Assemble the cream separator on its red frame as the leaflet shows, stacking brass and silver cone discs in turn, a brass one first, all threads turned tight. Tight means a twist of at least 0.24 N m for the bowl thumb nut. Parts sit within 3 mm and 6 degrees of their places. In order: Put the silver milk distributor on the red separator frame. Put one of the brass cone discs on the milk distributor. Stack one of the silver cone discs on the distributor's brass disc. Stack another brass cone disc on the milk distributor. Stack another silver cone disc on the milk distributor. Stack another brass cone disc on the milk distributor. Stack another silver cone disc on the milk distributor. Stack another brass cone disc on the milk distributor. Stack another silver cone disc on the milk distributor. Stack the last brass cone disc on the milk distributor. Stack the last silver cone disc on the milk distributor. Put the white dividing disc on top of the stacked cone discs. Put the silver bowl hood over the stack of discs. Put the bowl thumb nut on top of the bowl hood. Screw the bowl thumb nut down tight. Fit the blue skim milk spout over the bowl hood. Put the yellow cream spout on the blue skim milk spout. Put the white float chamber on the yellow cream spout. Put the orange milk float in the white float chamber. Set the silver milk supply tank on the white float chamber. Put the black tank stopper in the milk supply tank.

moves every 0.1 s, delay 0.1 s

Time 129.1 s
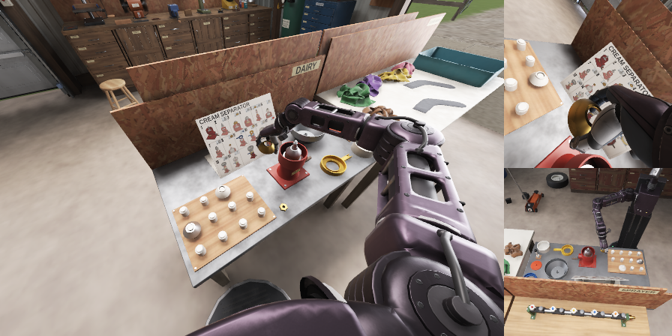C550 R520614370507600495418509557056t513505605i520576605m505571605r491536547l482535543e579559311 E482550

R549494523500505499500
R547497522500506499500e505498496
R544501520500506500500e501500500
R533505515501504500500e499503501
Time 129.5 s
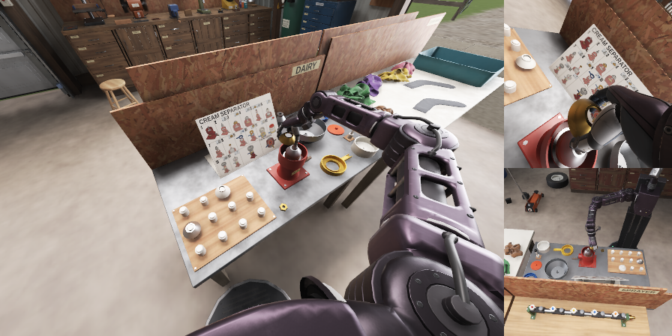C550 R541612380506600494423509564056t513505605i520576605m505571605r491536547l482535543e583559309 E482550

R520509509501503499500
R509507504
hold
R499499499
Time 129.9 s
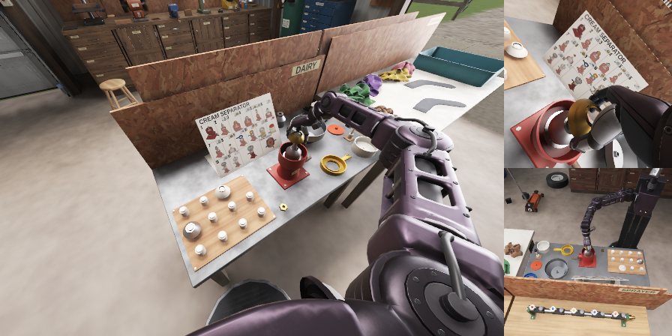C550 R549615384506600494426509566056t513505605i520576605m505571605r491536547l482535543e582560309 E482550

hold
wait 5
R499498498
hold
hold
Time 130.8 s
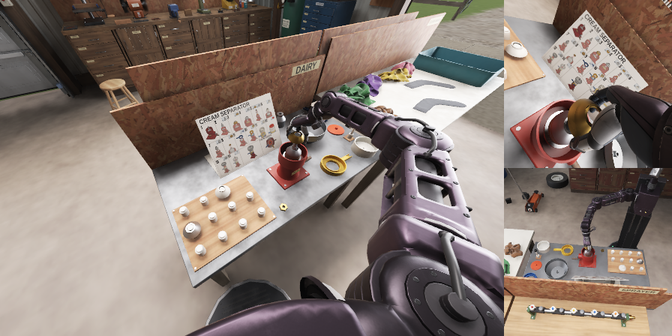C550 R549615383507600494426509566056t513505605i520576605m505571605r491536547l482535543e582560309 E482550

hold
R499508499
R498518499
R498524499
R499523499
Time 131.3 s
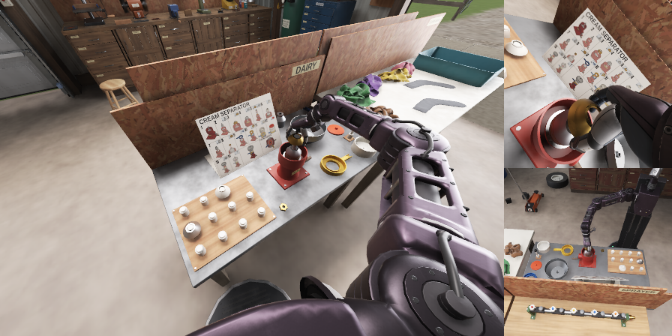C550 R548619384506600494426509566056t513505605i520576605m505571605r491536547l482535543e582562310 E482550

R500519499
R500515499t501510500i500494501
R499509499t500503500i500498500
R498504498t500499500i500501500m500501500
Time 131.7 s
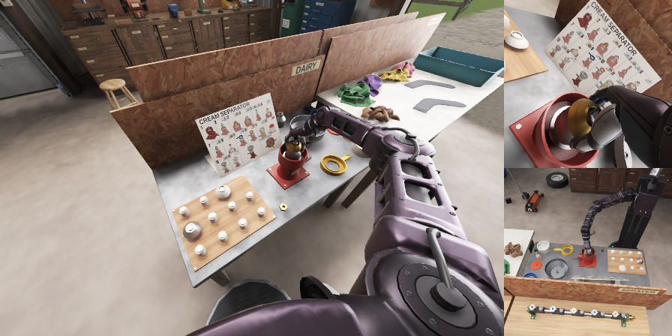C550 R548628384507600494426509566056t513505605i520577605m505571605r491536547l482535543e580566310 E482550

R498503498t500497500i500503500m500503500
R499504499t500495500i500505500m500506500
R498505499t500489499i500509500m500515500r500500503l500500502
R498504499t500491500i500506501m500515500r500499503l500499503
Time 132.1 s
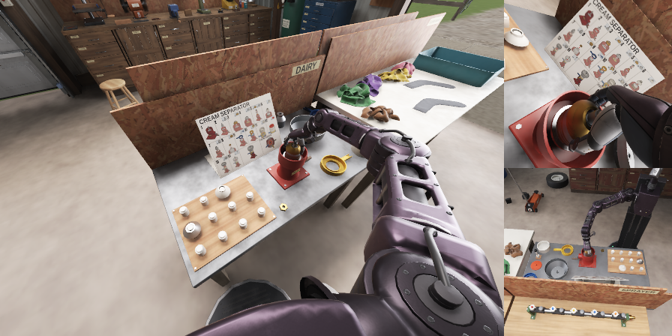C550 R548630384507600494426509566066t513500605i520582605m505576605r491536547l482535543e579568310 E482550

R499502499m500512499r500498506l501498505
Rm500502500r500500504l500499503
Rt500501500i500499500m500497500r500500503l500500503
Rr500500502l500500501
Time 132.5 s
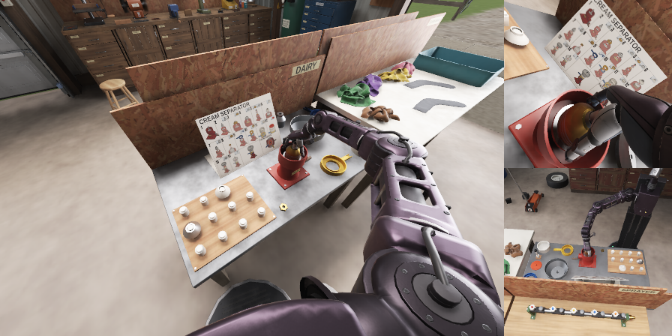C550 R548631384507600494426509566080t513492604i520585606m505590605r492534552l482533547e579568310 E482550

Rr500500502l500500501
Rl500500501
R499497499r500500501
R499489499
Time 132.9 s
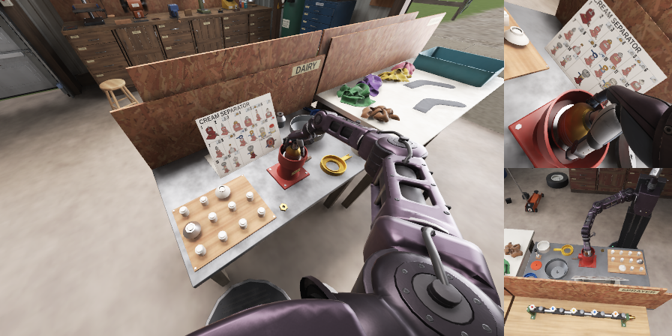C550 R548631384507600494426509566078t513493604i520582606m505586605r492534555l482533549e579568310 E482550

R499481498r500499501l501500501
R499476498
R500474499
R500474499l500499500e504486500
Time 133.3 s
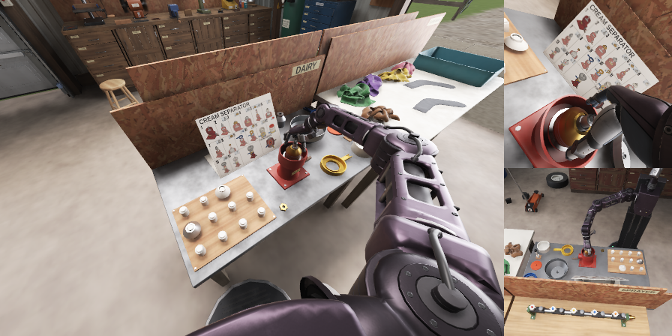C550 R548622384507600494426509566078t513493604i520582606m505586605r492533556l482533550e581564310 E482550

R498476498
R490482492500499500500
R481489485500497500500t500499500i500505499m500501500
R470496477500496500500
